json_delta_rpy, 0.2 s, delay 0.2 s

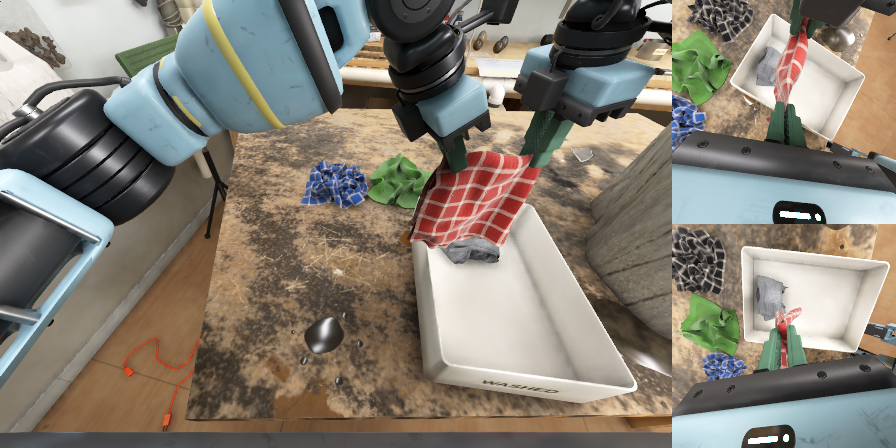R 500 -282 289, 3 -15 -99, -98 -20 0, 10. L 479 -161 292, 9 -53 -85, -98 -19 1, 3. Base. Head 0 47. Camera 184 0 483, 68 0 -73, 0 -100 0

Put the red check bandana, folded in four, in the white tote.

{"right": {"position": {"x": -5.7, "y": -19.1, "z": -4.9}, "rotation": {"roll": -0.5, "pitch": -0.1, "yaw": -5.7}, "grip": 0.06}, "left": {"position": {"x": 3.3, "y": -19.2, "z": -4.5}, "rotation": {"roll": -0.5, "pitch": -0.4, "yaw": -5.4}, "grip": 0.02}}
